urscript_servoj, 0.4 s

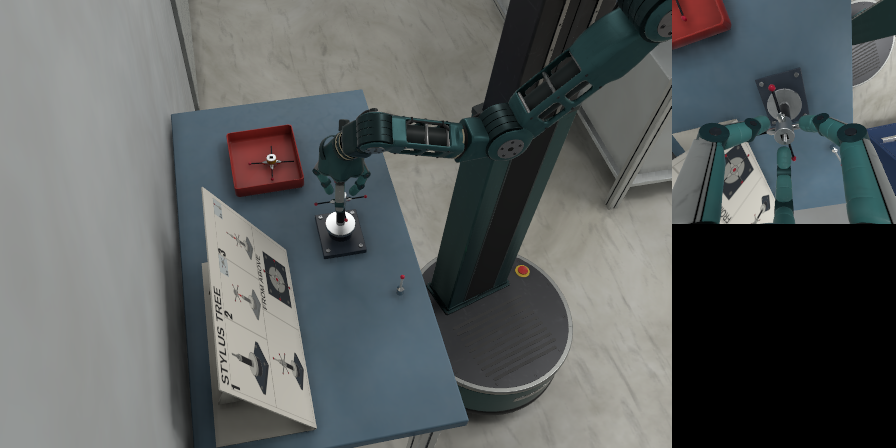R joints 106 33 76 -28 -79 -137, -113 -491 151, 0 0 -100, 88 48 0, 41, tips 0 -28 152, 25 14 152, -25 15 152. Torso joints 823. Base. Camera 664 -918 1254, -52 28 -81, 46 89 1
servoj([1.8503, 0.5792, 1.3190, -0.4817, -1.3866, -2.3898])
rq_move(185)
set_thumb([0.000, -0.028, 0.152])
set_index([0.025, 0.014, 0.152])
set_middle([-0.025, 0.015, 0.152])
set_torso([0.823])
set_base([0.000, 0.000, 0.0000])

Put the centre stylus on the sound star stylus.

servoj([1.8503, 0.5908, 1.3634, -0.4778, -1.4356, -2.4158])
rq_move(183)
set_thumb([0.000, -0.029, 0.152])
set_index([0.025, 0.015, 0.152])
set_base([0.000, 0.000, -0.0002])
